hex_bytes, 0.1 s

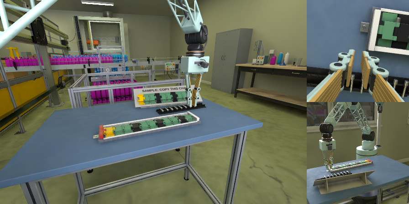R 206 250 755, -1 100 -2, -95 -2 -31, 16. Camera 324, -1 31 95, 100 3 0

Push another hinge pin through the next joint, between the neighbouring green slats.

75773E829800800800E82
